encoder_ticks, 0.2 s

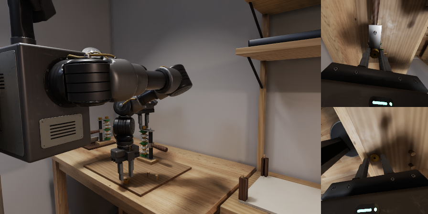R joints 93 9 -119 127 -65 -14 -50, 352 -105 45, 0 0 -100, 96 -27 0, 36. L joints 111 -13 -129 59 -60 39 -127, 607 -9 197, 0 0 -100, -92 39 0, 25. Torso joints 801. Base. Camera -258 -667 418, 84 53 -11, 53 -84 -2
3107,2150,694,3492,1310,1885,1476,36,3308,1897,575,2725,1367,2492,608,25,801,0,0,2048

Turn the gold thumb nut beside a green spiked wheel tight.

3106,2151,693,3491,1311,1884,1475,36,3316,1893,552,2736,1399,2505,424,35,802,0,0,2048
